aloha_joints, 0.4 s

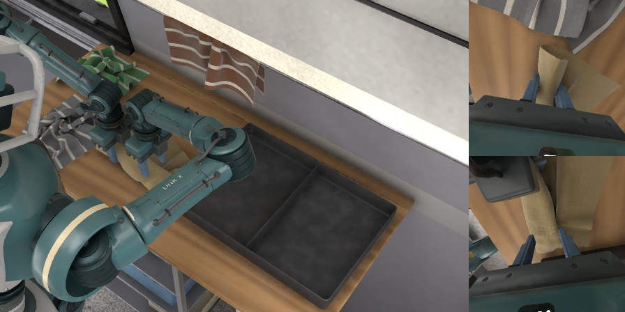R joints 98 17 -110 101 94 -71 -6, 406 -19 59, 0 0 -100, 100 -1 0, 48. L joints 99 28 -119 109 89 -64 -11, 404 100 18, 1 0 -100, 100 -1 1, 29. Torso joints 381. Base. Camera -255 -763 1290, 51 38 -78, 60 -80 0
[1.722, 0.492, -2.083, 1.898, 1.547, -1.109, -0.199, 0.27, 1.707, 0.292, -1.915, 1.770, 1.643, -1.244, -0.113, 0.44, 0.381, 0.000, 0.000, 0.000]

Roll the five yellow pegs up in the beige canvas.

[1.720, 0.491, -2.084, 1.896, 1.546, -1.108, -0.199, 0.24, 1.723, 0.314, -1.935, 1.727, 1.617, -1.226, -0.169, 0.29, 0.381, 0.000, 0.000, 0.000]
